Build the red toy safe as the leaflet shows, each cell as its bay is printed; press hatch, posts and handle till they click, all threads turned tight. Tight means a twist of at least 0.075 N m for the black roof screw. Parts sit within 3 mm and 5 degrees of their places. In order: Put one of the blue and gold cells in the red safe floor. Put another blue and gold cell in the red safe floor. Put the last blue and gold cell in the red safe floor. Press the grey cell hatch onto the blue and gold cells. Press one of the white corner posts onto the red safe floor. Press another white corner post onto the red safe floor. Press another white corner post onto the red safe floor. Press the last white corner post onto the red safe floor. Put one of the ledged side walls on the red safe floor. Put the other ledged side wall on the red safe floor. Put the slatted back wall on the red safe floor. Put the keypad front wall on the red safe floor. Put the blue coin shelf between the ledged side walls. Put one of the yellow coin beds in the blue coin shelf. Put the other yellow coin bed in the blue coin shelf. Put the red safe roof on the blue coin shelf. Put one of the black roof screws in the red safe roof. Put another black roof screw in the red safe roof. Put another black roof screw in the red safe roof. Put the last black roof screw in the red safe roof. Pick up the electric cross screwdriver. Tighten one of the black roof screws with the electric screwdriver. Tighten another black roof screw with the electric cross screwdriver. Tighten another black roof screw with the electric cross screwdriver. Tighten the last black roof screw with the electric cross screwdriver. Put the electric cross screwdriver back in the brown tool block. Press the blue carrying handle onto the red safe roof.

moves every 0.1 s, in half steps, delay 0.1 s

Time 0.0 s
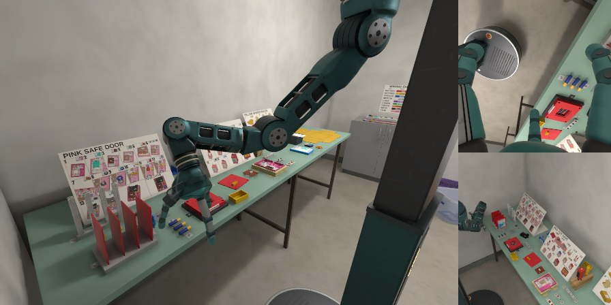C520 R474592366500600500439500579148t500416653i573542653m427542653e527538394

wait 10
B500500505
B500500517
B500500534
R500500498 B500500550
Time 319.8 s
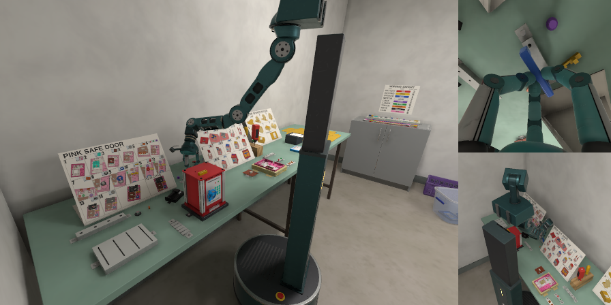C520 R445620514499600500523500597005t500493648i516510652m494503649e512546516

R527424424505500505500
R533420409505500505500
R534418401505500503500
R534418401505498503500
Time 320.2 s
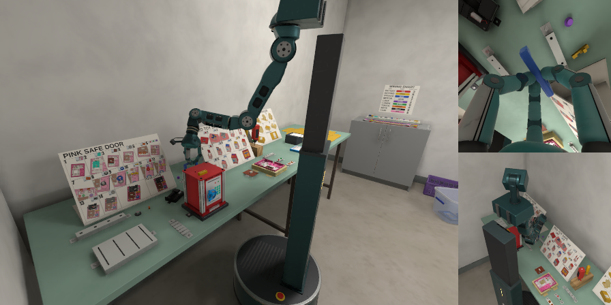C520 R451605500495600504523497597005t500493648i516510652m494503649e523552508

R534420401505498503500
R535422399503500503500
R537426398503500503500
R540432396505500503500
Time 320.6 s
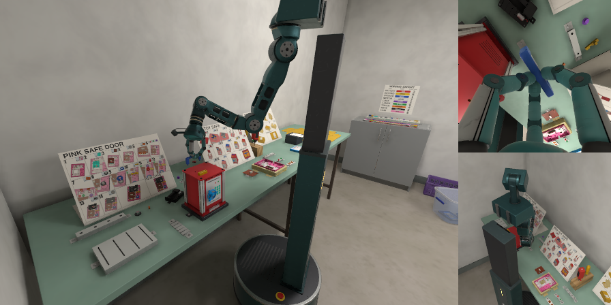C520 R458588479492599508522494597005t500493648i516510652m494503649e527554500

R544454397505500505500
R545478402503500505500
R537500423501500504500
R528514445501500502500
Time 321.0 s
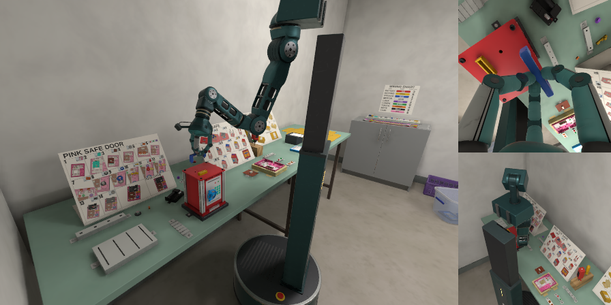C520 R467578457489599512523491597005t500493648i516510652m494503649e529554492

R515522473
R504520493
hold
hold
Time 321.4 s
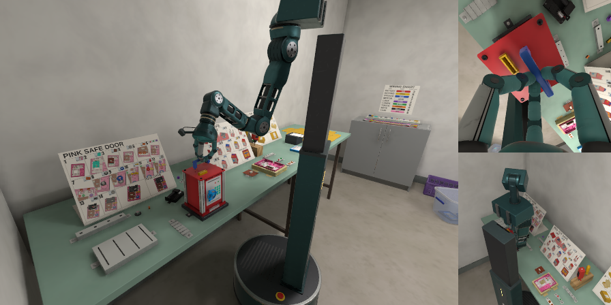C520 R471581450488598513523490597005t500493648i516510652m494503649e532554490

R500500500
hold
hold
R500502502494502499500
R499504504490502498500
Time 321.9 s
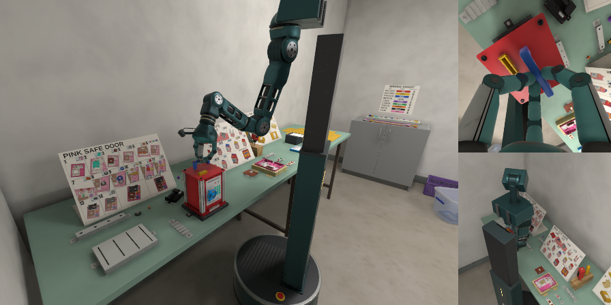C520 R471582450488599512523491597005t500493648i516510652m494503649e532554490

R501506502492502498500
R502508500
R500512500
R500512500
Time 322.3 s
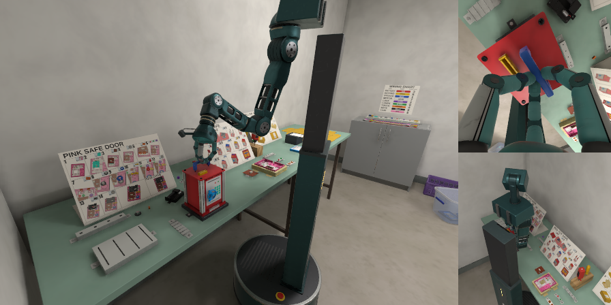C520 R471583450489599508524495597005t500493648i516510652m494503649e533555492

R500508500
hold
hold
hold
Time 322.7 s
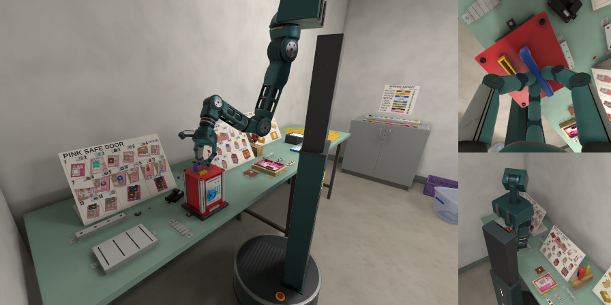C520 R471585450489599508524495597005t500493648i516510652m494503649e534555492

R500508500t500520486i463479469m529484473
R500516500t500524482i459477462m534482467
R500520500t500525481i458476460m534481465
R500524500500500500500t500524482i458476461m534482466
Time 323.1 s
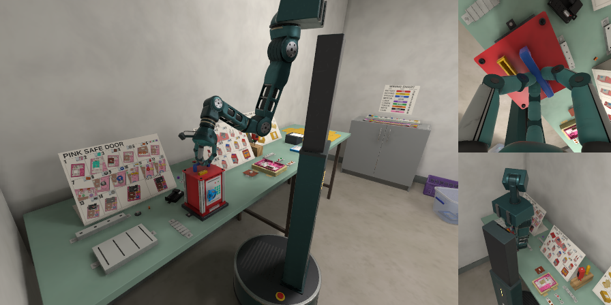C520 R471586450488599507524496597004t500494648i516509652m495503648e534555492

R500530500t500524482m534482467
R500536500i459476463m533481466
R500536500
hold
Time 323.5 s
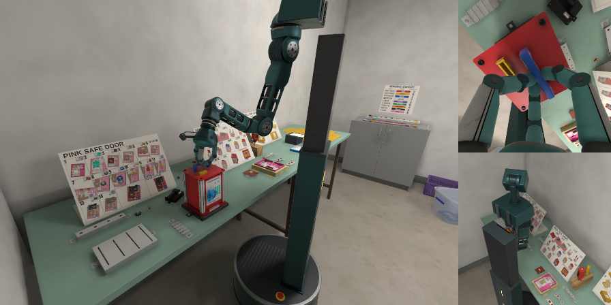C520 R471587450486599507524496597003t500495647i516509651m495503648e535555492

Rm533481467
hold
R500524500t500523483m532481468
R499486498t500515490i477487480m524486480
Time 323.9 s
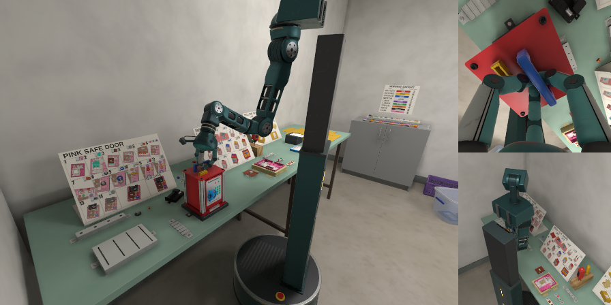C520 R471591451488599508524495597000t500494647i506503647m495503648e536556493

R502474499t500497500i496498497m503498496
R502474499t500484505i512507505m487508504
Rt500484505i514508505m485509504
Rt500486504i514508504
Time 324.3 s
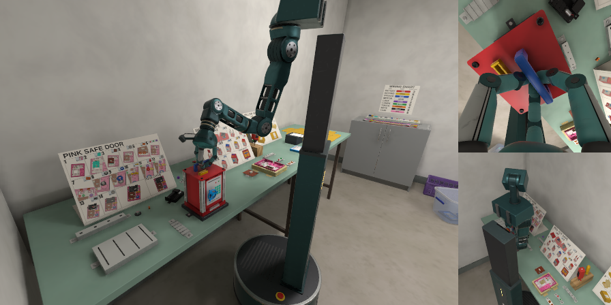C520 R471588450489599508524495597010t500485650i512507650m490506649e535556493

Ri508505501m492505502
Rt500498500i503502500m497502501
Ri499500500
Rt500501500
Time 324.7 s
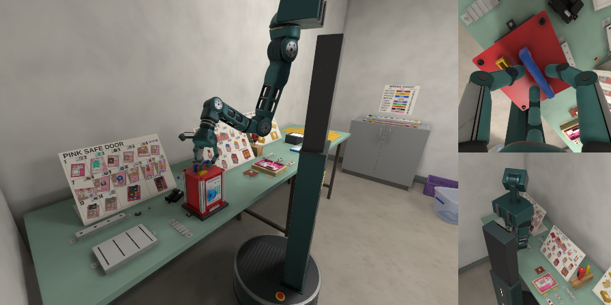C520 R471587450488599507524496597033t500476653i523513653m480512652e535555492

hold
R500502502
hold
hold
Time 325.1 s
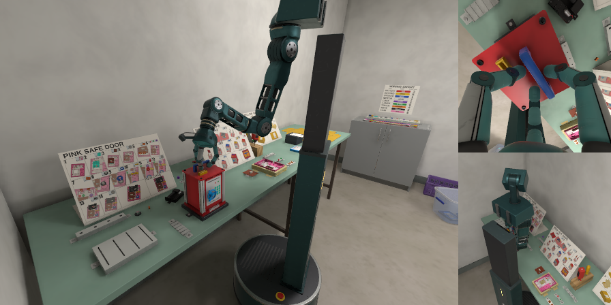C520 R471587450489599508524495597031t500477652i521512653m479512653e535555492

hold
hold
R502484499
R504466499t500497500i502501500m498501500
R511446497t500492500i507504500m493504500
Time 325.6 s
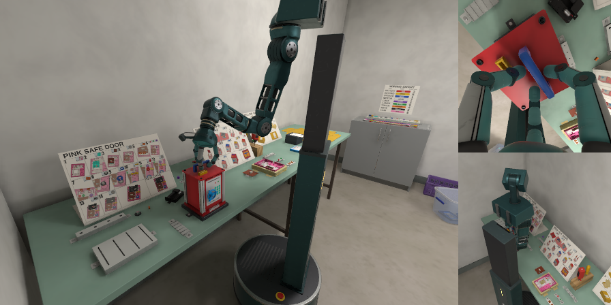C520 R471586450489599508524495597031t500477652i521512653m479512653e535555492

R522432493t500486500i511507500m489507500
R542418488t500483500i515508500m485508500
R557412485
R555422487
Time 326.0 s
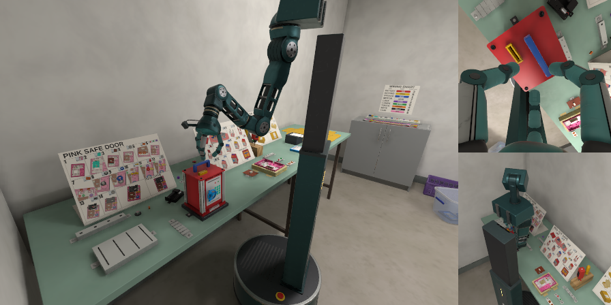C520 R476572449488599507524496597054t500464653i530518653m470518653e532554490

R541442492
R522470495
hold
hold
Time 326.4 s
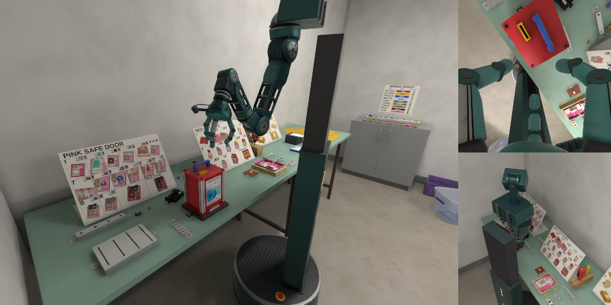C520 R485560447488599507524496597069t500457653i537521653m463521653e530553485

hold
hold
hold
R500498500
hold
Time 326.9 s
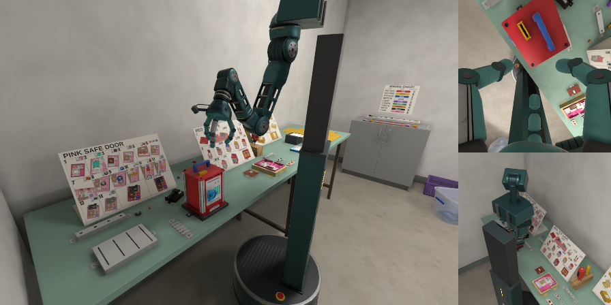C520 R485560447489599508524495597069t500457653i537521653m463521653e530553485

R498498500
hold
hold
hold
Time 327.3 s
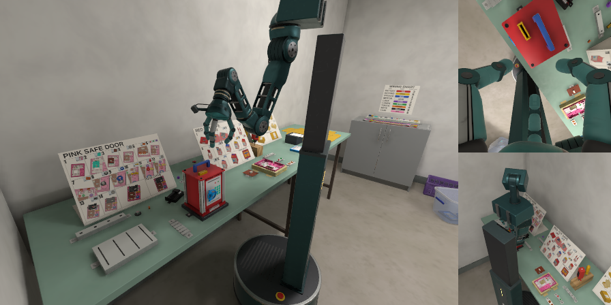C520 R485559447489599508524495597069t500457653i537521653m463521653e530552485

hold
hold
hold
hold
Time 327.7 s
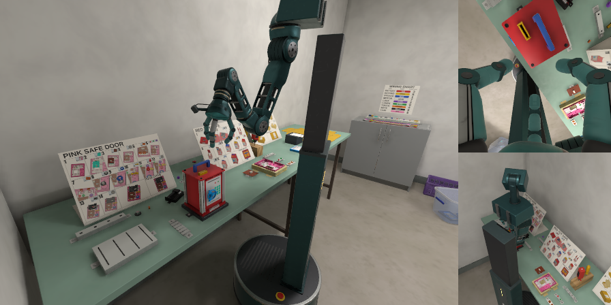C520 R485559447489599508524495597069t500457653i537521653m463521653e530552485

hold
hold
hold
hold
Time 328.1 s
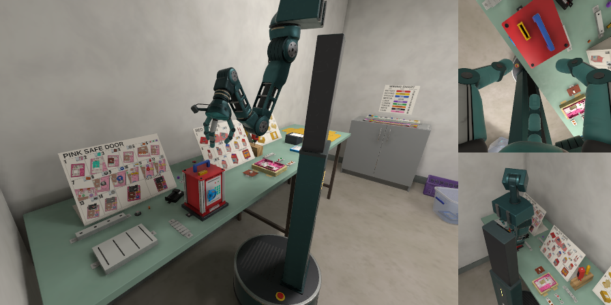C520 R485559447489599508524495597069t500457653i537521653m463521653e530552485

done
